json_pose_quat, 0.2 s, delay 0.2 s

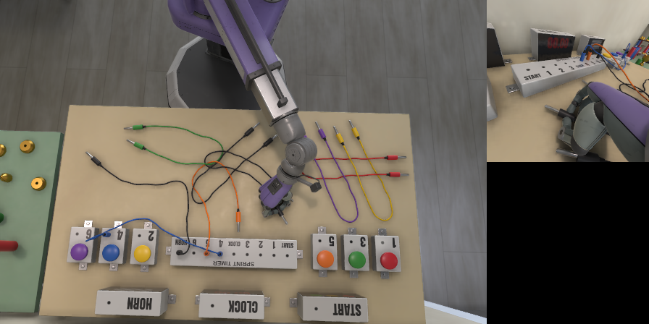R 578 445 2, 25 33 -91, 80 -60 0, 0, tips 17 35 105, 19 56 102, 7 33 80, -9 30 73, -16 31 64. Base. Camera 718 388 1120, -21 -9 -97, -38 92 0
{"arm": {"position": [0.578, 0.445, 0.002], "rotation": [0.094, -0.874, -0.436, -0.192], "gripper": 0.000, "thumb": [0.017, 0.035, 0.105], "index": [0.019, 0.056, 0.102], "middle": [0.007, 0.033, 0.080], "ring": [-0.009, 0.030, 0.073], "little": [-0.016, 0.031, 0.064]}, "base": [0.000, 0.000, 0.000]}

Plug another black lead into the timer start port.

{"arm": {"position": [0.584, 0.449, 0.029], "gripper": 0.001, "thumb": [0.019, 0.051, 0.094], "index": [0.022, 0.044, 0.095], "middle": [0.007, 0.032, 0.074], "ring": [-0.009, 0.028, 0.067], "little": [-0.016, 0.030, 0.058]}}
